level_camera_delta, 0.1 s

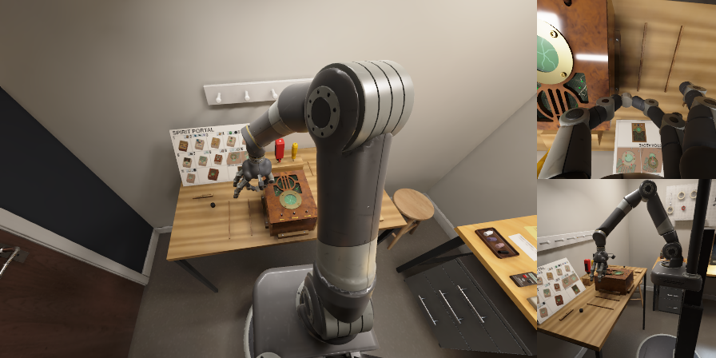R -49 656 496, -3 100 1, -99 -3 -15, 13, tips 0 -19 174, 30 95 176, 0 17 177, -30 94 176. Base. Head -5 50. Camera 823, 0 77 64, 100 0 0

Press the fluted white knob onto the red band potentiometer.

R536485457498500499487t500536479i500500500m500447462r500500500 B500500500 E500500
